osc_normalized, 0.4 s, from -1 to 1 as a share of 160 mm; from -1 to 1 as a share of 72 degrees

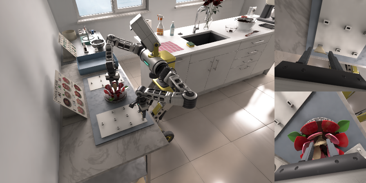R 393 -69 110, -4 -2 -100, -86 51 3, 41. L 300 318 87, 0 0 -100, -1 -100 0, 55. Base. Camera 569 965 895, -27 -71 -65, -92 39 -5

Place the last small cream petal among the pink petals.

[0.000, 0.003, -0.010, -0.006, -0.004, -0.001, 0.33, 0.000, 0.000, 0.000, 0.000, 0.000, 0.000, -0.01, 0.000, 0.000, 0.000]
